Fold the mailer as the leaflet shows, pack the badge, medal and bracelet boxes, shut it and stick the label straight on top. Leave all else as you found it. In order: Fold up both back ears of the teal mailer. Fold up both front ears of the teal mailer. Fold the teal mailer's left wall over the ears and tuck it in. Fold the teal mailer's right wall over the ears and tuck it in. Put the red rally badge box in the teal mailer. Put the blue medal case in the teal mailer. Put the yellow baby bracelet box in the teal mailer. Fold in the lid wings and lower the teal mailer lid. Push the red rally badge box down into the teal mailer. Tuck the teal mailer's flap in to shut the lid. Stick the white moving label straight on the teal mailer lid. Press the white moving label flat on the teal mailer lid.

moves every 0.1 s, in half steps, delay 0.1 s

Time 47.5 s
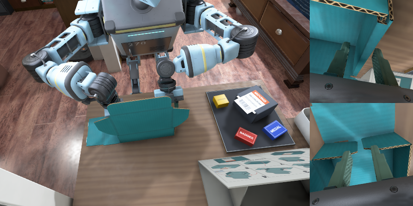C553 R454662350500600505480495598031e386614382 L509666351508585447599498512038e578611399

R496438498501500501468 L491442511524498505518
R473446500 L470438512531498507500
R446482501 L447462511535500506500
R431502496e448498526 L430496504535500506500
R435504495500508500500 L431530502534500504500
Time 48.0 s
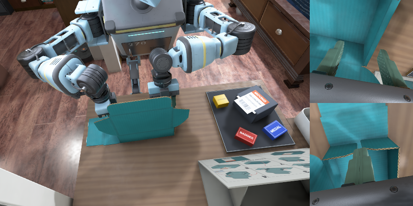C553 R445654349499600506480494598000e379610385 L498655353503596473599500513056e569606396

R460500498500544503500 L455564501534500504500
R487500501500582506500 L476582500531500504500
R501500499500602506500e499496501 L490578498525500504500
R501502499500606506500 L493560498518500502500
R500500500500606506500e497492503 L496544501510500502500
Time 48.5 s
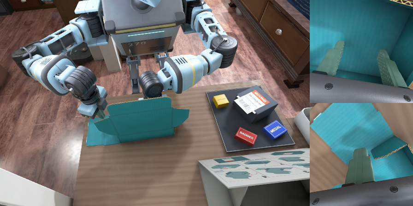C553 R440654349499600506540495591000e376610388 L491672353500600498599500513056e559616392

R501500501498604504500 L499534501
R501500501498604504500 L500526500
R493504498500598506500e496490504 L501528499
R464512490500564503500
R431520482497528500500 L503530500
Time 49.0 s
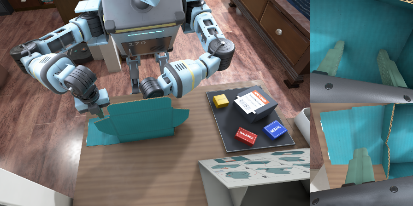C553 R437654349499600505598500521000e374608389 L491676353499600500599501513055e557619392

R407532479497508500500
R403536478496504501500
R420556481496504501500
R441572484494504500500
R466574490497504500500e479522519
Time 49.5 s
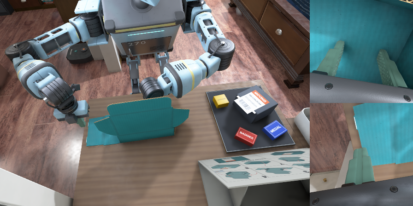C553 R416665345500600502599500515000e363613397 L491676353499600500599501513055e558620392

R486564494497504500500
R497554497
R499542499
R500524497
hold
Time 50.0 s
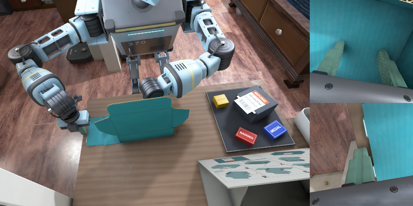C553 R413678344500600500599500513000e360619400 L491676353499600499599501513055e557619392

hold
R506508497
R511504498
R517502498
R518502499
R510498499
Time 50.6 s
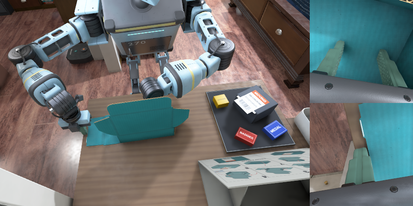C553 R415678344500600500599500513000e361619399 L491676353499600500599501513055e558619392

R510492499
R510482499
R513474499502500496500
R520466501503500486500
R525462501504498475500
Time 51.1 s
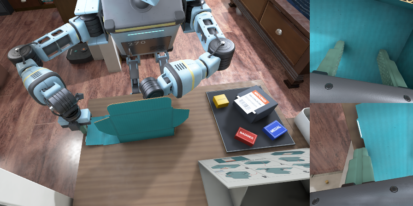C553 R416675344500600500599500512000e361618398 L491676353499600500599501513055e558619392

R535462503504498466500
R541468503504500463500e487498512
R544482503504498461500e488504511
R544502503503498462500
R540514499496504469500
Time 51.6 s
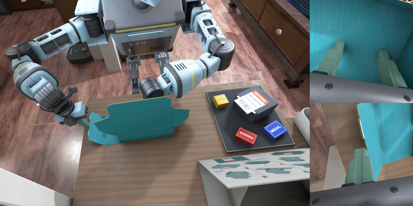C553 R423666345527596503595473512000e358617401 L491676353499600500599501513055e558620392

R540520496487508477522
R534496493479510484500
R539466492475510485540
R544460489475512488532
R550468489475514491540
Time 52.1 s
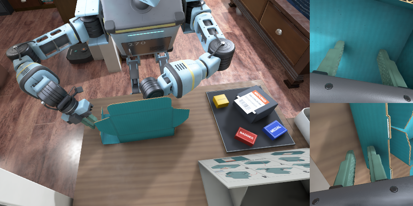C553 R434663345546588486588455511035e353620407 L491676353499600499599501513055e558620392

R563484491473514495527
R578496493472514496500e516498479
R588502495470516495500e530500467
R586502496473516498485
R558516495477512510500
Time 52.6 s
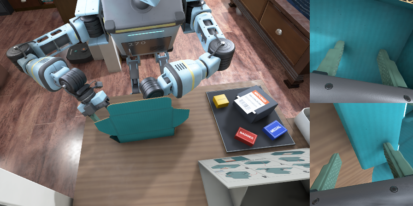C553 R450660344547579461588453511069e357620403 L491676353499600499599501513055e558620392

R526530495481508526500
R506538495485504533500
R502540496487502536500
R490542495491502538500
R482538495494502538460e534490474
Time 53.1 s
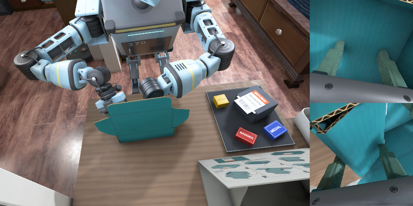C553 R459667344528579445596475513054e368621392 L491676353499600499599501513055e558620392

R476522495496500537460
R478504493497500535460
R483498494499502523467
L503530500
hold
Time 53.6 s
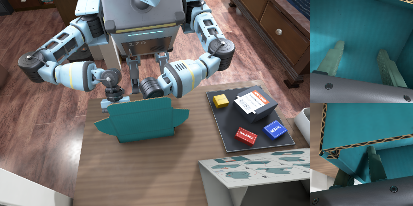C553 R454671344504581441599504513017e376619387 L491676353499600500599501513055e557620392

hold
hold
R500516497500500506497
R500530497
R500540497
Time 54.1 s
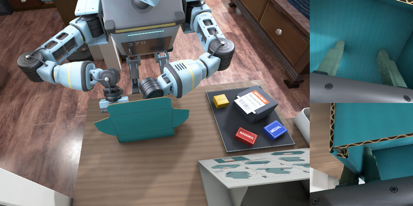C553 R453671344505580440599504514010e375619388 L491676353499600499599501513055e557620392

R500550497503502506504
R500552497504502504504
R499548499504502507510
R494542497502502514500
R493536495498502521513
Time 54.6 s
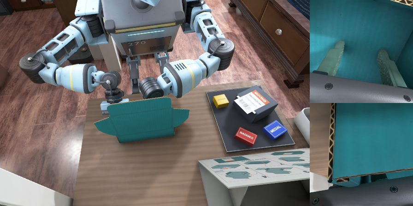C553 R453675344502581442599507513021e376621387 L491676353499600499599501513055e557620392

R489532494495502530500e538498479
R488530492492502532500
R493530493492502524500
R496528493493502510503
R500514494495502491500
